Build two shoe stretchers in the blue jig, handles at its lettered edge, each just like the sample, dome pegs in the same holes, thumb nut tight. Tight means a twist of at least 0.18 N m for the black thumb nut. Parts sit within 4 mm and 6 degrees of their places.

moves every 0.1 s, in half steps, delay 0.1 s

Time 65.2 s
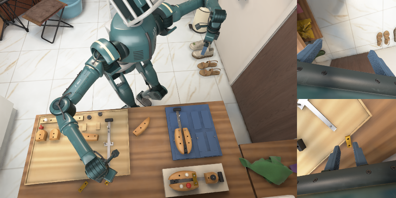C562 R444720263500600501588500452030e404669327 L587695442500600500540500592110e591662514

R380506451499520502500
R391528454501518502500
R410562461500514500500e520510490
R440582473498508501500e521512488
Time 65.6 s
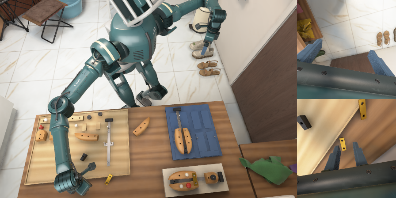C562 R421724253501600501580500440030e406670326 L587695442500600500540500592110e591662514

R471578487499504502500e519518493
R493556496
R500528500
R502506499
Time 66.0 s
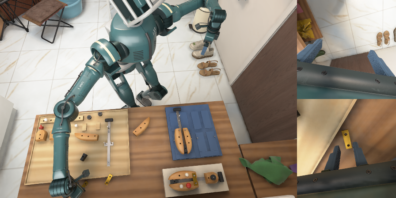C562 R415738251500600501579500438030e409673325 L587694442500600500540500592110e591662514

hold
hold
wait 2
R502500501
hold
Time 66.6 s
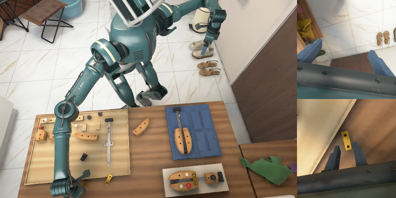C562 R415738251500600500579500438030e408673325 L587695442500600500540500592110e591662514

hold
hold
R500516500
R502532501
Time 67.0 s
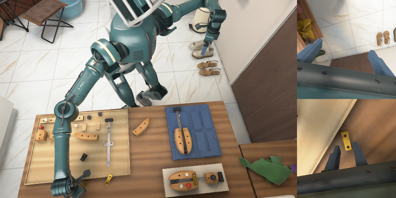C562 R415739251500600500579500438030e409674325 L587695442500600500540500592110e591662514

R504540501
R502534501
R502520499
R500508500
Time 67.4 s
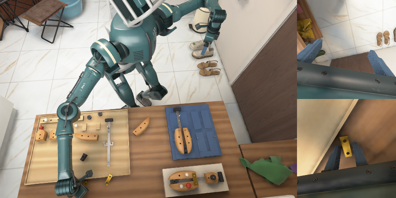C562 R416746251500600501579500438030e410676324 L587695442500600500540500592110e591662514

R500502500
hold
R500500500500502500470
hold
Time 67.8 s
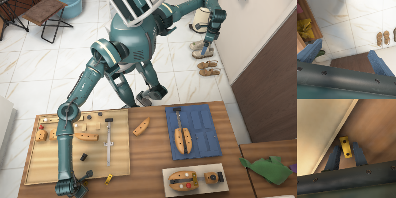C562 R416746251500600500578500438028e410676324 L587695442500600500540500592110e591662514

hold
hold
R500496500
R500470500
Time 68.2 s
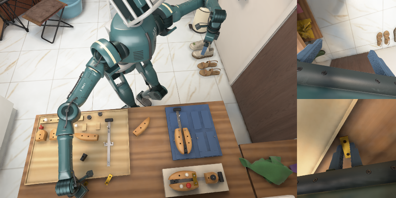C562 R416746251500600500578500438017e410676324 L587695442500600500540500592110e591662514

R500438500
R500410500
R502398499
R502408499
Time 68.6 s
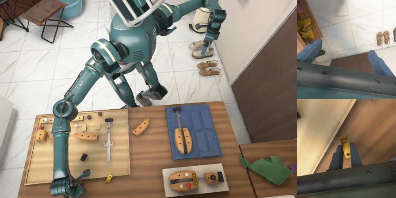C562 R416730251500600500578500438017e407671326 L587695442500600500540500592110e591662514

R500428500500500500500
R500460500
R500486500
hold
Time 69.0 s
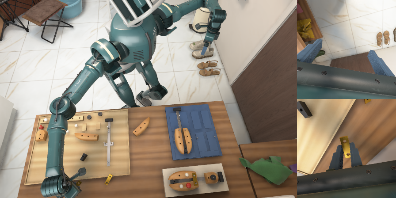C562 R416720251500600500578500438017e406668326 L587695442500600500540500592110e591662514

hold
R504500520
R507500540
R508498550
R509498545
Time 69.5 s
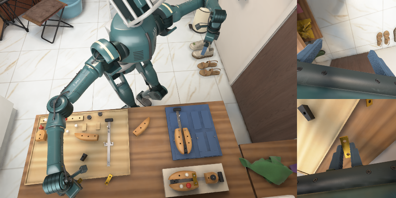C562 R417720256499600500578500438017e398668331 L587694442500600500540500592110e591662514

R506500527
hold
hold
hold
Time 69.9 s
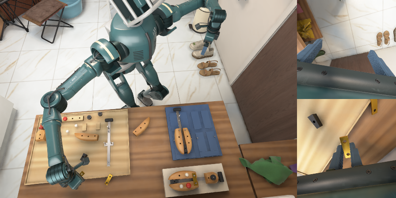C562 R418720261500600500578500437017e395668333 L587695442500600500540500592110e591662514

B501502497
B504507490
B509515480
B514522471
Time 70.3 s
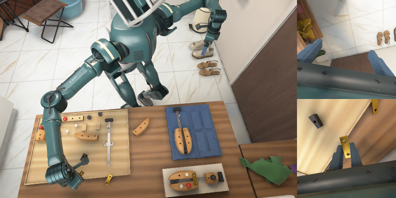C562 R416720263500600500577500436017e395668336 L589694440500600500541500591110e596662511

B518528464
B520531459
B520533457
B519531458
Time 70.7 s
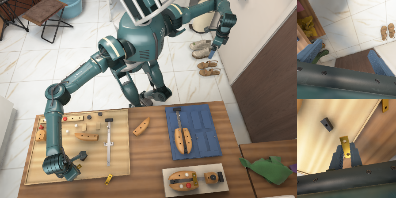C562 R411720272500600500570500428017e398668348 L602695431500600500551500586110e617662500

B517528463
R500500500 B514522471
B510515480
B505507490
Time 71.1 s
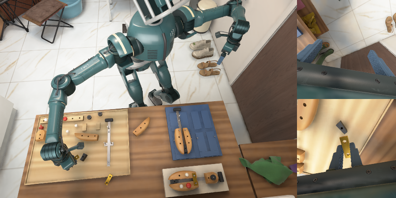C562 R407720282500600500562500422017e401668358 L613695421500600500559500581110e633662489

hold
hold
hold
hold
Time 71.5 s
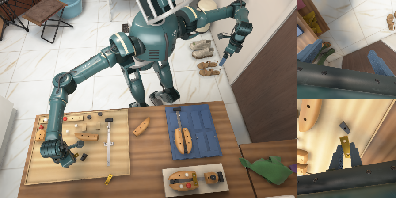C562 R406720283500600500561500421017e401668358 L613694419500600500560500580110e634662489

hold
R529500508500504500500
R565500517500508500500
R597500526500510500500
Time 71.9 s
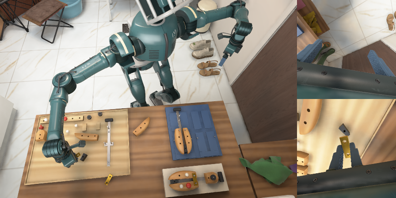C562 R413720284500600500559500420017e400668359 L613694419500600500560500580110e634662489

R615500532500514500500
R624500533502514499500
R628500534502514499500
R628500534502514499500
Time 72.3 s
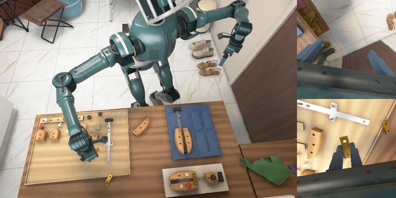C562 R437720291499600500551500414017e402668357 L614695419500600500560500580110e634662488

R628500534500516500500
R626500533500516500500
R626500533500514500500e542498457
R626500535501514498500e551498454
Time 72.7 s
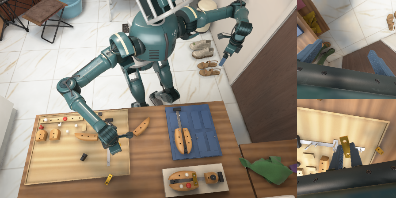C562 R464720298499600500542501409017e409669350 L614694419500600500560500580110e634662488

R626500535499516498500e559498452
R626502535500516500500e567502452
R626500533500514500500e577500451
R626500533500514500500e588498452
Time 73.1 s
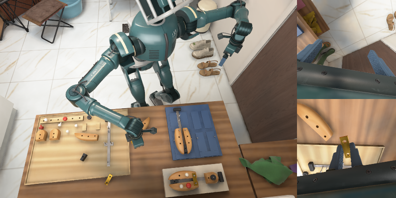C562 R490720306499600500532500405017e423669339 L614695419500600500560500580110e634662488

R626500533500514500500
R626500535500514500500
R626500535499516498500
R626500533499516498500
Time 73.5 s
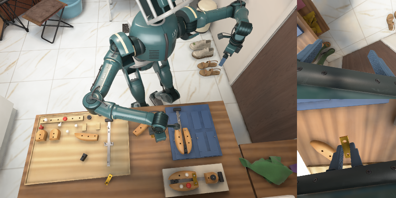C562 R516720313498600500521500402017e444669332 L614694419500600500560500580110e634662488

R626500533500514500500
R626502533500514500500
R620508532500514500500
R586528523499510498500
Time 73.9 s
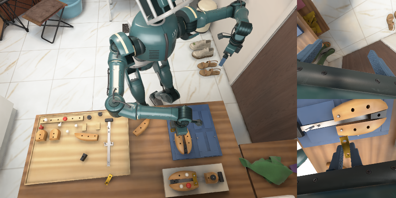C562 R542720320498600501511501401017e469670330 L614695419500600500560500580110e634662488

R547544512
R515534502499502498500
R504512501
hold
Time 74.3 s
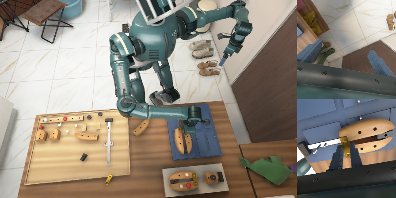C562 R548726322499600500509501400017e474673331 L614695419500600500560500580110e634662488

hold
R497506497498500501500
R497512497
R496516499
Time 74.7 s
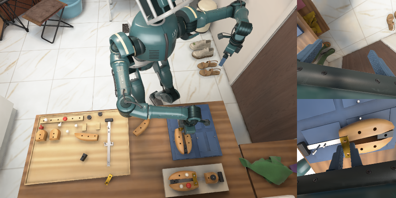C562 R548728321499600500509500400017e474673331 L614695419500600500560500580110e634662488

R496516501
R498520501
R500524500
R500518500
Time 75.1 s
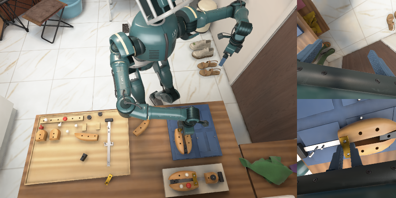C562 R548732321499600500509500400017e474675331 L614695419500600500560500580110e634662488

hold
hold
R500506500500500500515
R500506500500500500507
hold
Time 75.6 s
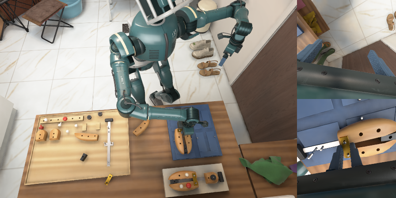C562 R548732322499600500509500400021e474675331 L614695419500600500560500580110e634662489

R499504498
R499498498
R498472499500502500500
R489444497500504500540
R452436499500512500540
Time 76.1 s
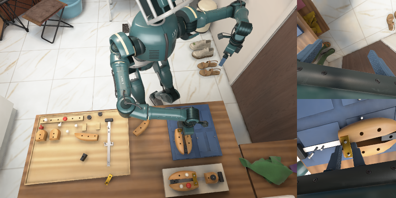C562 R547729321499600499508499400024e473673331 L614695419500600500560500580110e634662488

R410450499500520500540
R380474497500526500500
R372490497500528500500e377492508
R369498500501528502500e376494519
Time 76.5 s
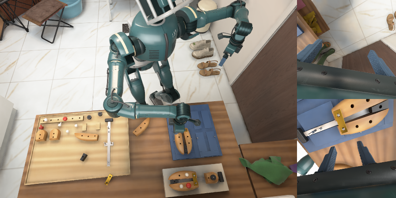C562 R528720321499600499493499400059e451670330 L614694419500600500560500580110e634662489

R368500498501528502500e373492530
R366502499500530500500e377496541
R366500499502530499500
R368500498502530501500
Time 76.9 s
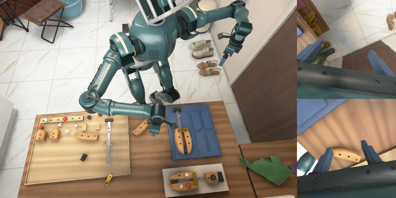C562 R501720320499600499473499404067e425669339 L614695419500600500560500580110e634663488

R368500498501530502500
R368500498501528502500
R368500498500528500500
R370500498500530500500
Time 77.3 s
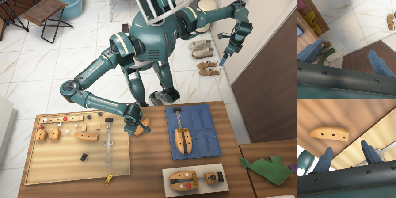C562 R474720320499600500453499412067e404669354 L614694419500600500560500580110e634662488

R370500498500530500500
R370498498501528502500
R370498498501528502500
R370500498501528502500
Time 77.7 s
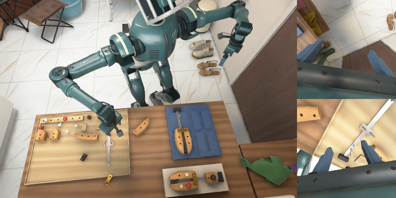C562 R447720319499600500436499423067e391667373 L614695419500600500560500580110e634663488

R370500498500530500500e469498573
R370500498500530500500e476500567
R370498498498528501500e482504555
R368500498499528502500
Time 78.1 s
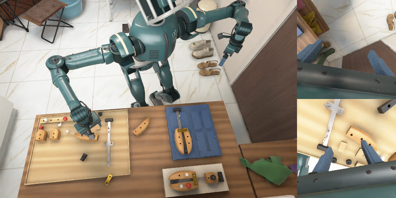C562 R420720318500600500421500439067e386667387 L614694419500600500560500580110e634662488

R368500498501528502500
R368500498501530502500
R370498498500530500500
R370498498498530501500e499502502
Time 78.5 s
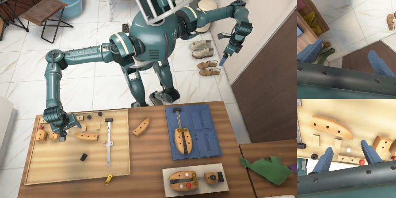C562 R392720318500600500410500457067e385666393 L614695419500600500560500580110e634662489

R372500495499528502500e502506491
R370500496499528502500e504506476
R372502495501528502500
R380518497501526502500
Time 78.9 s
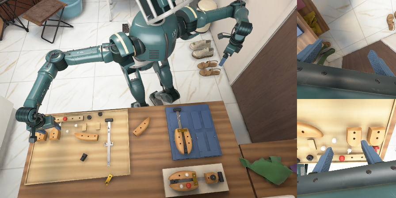C562 R365720317500600500403500476067e386667388 L614694419500600500560500580110e634662489

R395536497501524502500
R429552498499516502500
R465558495
R491540496499502502500
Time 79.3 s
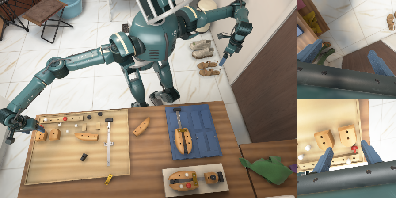C562 R347728317500600500400500490067e389668379 L614695419500600500560500580110e634662489

R499516496
hold
hold
hold
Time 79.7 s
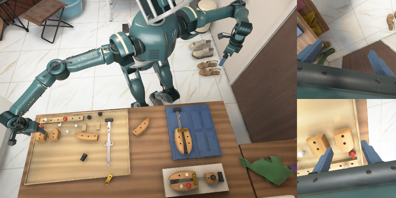C562 R346732317500600500400500491067e389668378 L614695419500600500560500580110e634662489

hold
R505520503
R508540506
R505548505
R501540502
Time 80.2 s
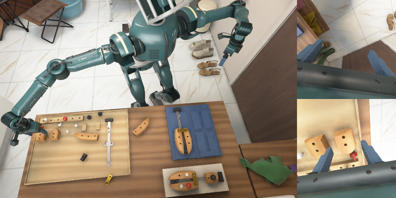C562 R347737317500600500400500491067e389669379 L614695419500600500560500580110e634662489

R499526498
hold
R500502500
hold
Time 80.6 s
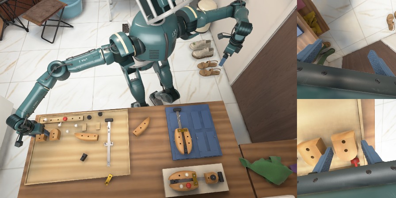C562 R347742317500600500400500491067e389669377 L614695419500600500560500580110e634662489

R500500500500500500460
R500500500500500500460
R500500500500500500460
R500500500500500500460
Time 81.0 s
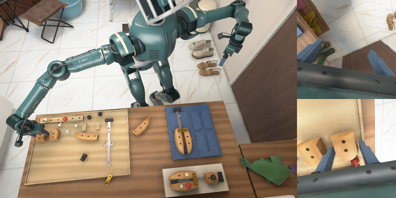C562 R347742317500600500400500491054e389669377 L614695419500600500560500580110e634662489

R500500500500500500490
R500500500500500500490
R502484499500500500490
R500454500e494500514
R500432500
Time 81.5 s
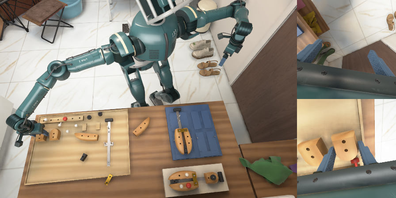C562 R347739317500600500400500491053e389669379 L614695419500600500560500580110e634662489

R500428500
R502446499
R501474502
hold
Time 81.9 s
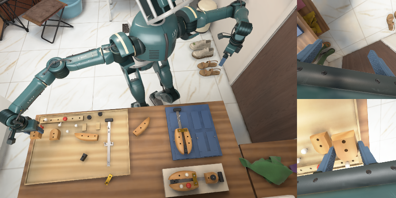C562 R347727317500600500400500491053e388668381 L614694419500600500560500580110e634662488

hold
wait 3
R499500498
hold
hold
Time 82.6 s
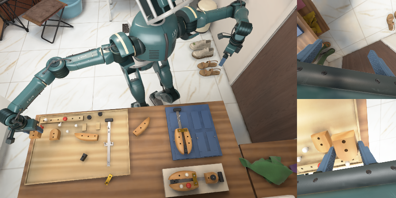C562 R347727317500600500400500491053e388668380 L614694419500600500560500580110e634662488

R500500500
hold
R502496499
R511470501
R526444503
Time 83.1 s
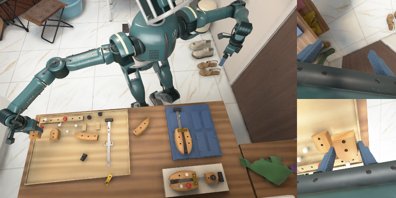C562 R348725317500600500400500491053e388667381 L614694419500600500560500580110e634662489

R560446508
R595466512e483498557
R619486516501500498500e486506560
R630496517e490506546
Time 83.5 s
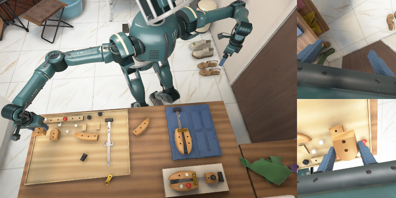C562 R365716319499600500400499491053e385666392 L614695419500600500560500580110e634663488

R634500518e494500537
R636502517e496502524
R636502517e499500511
R636502517e501500496
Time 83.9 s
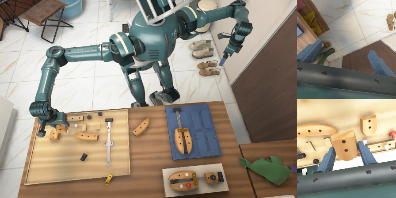C562 R393716323499600500400499491053e384666398 L614695419500600500560500580110e634662489

R636500517e502502485
R636500517501500498500e503504474
R636502517e507504459
R636502517
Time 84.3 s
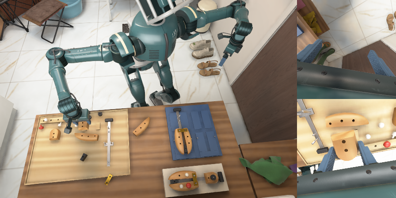C562 R420716327499600500400499491053e385667393 L614694419500600500560500580110e634662488

R636500517
R634500518502500499500
R634502518
R634502518
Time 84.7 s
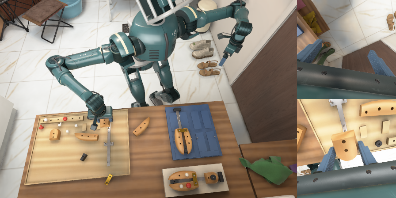C562 R448716331499600500400499491053e389667377 L614695419500600500560500580110e634662488

R634500518501500498500
R634500518
R634500518
R632500518e599504395
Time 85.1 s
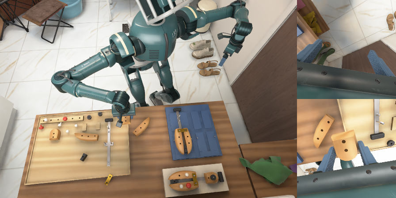C562 R476716335499600501400499491053e404669355 L614695419500600500560500580110e634662488

R632500516e610498404
R632500516502500499500e620498416
R632500518e627500426
R632500518
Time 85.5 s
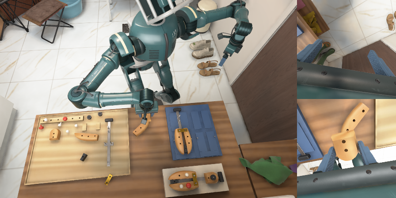C562 R503716339499600502400499491053e429668337 L614695419500600500560500580110e634662488

R632500516
R632500516
R632502516
R630504517
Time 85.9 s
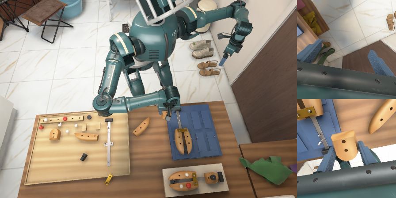C562 R531716343499600502400499491053e457669330 L614694419500600500560500580110e634662488

R599518513
R560538508
R527534501
R510516497
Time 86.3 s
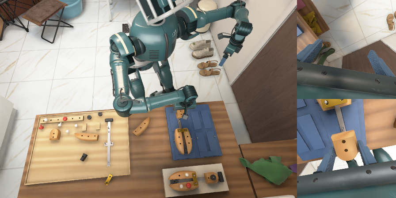C562 R546722345499600502400499491053e472672331 L614695419500600500560500580110e634663488

hold
hold
R498500501
hold
R500502500
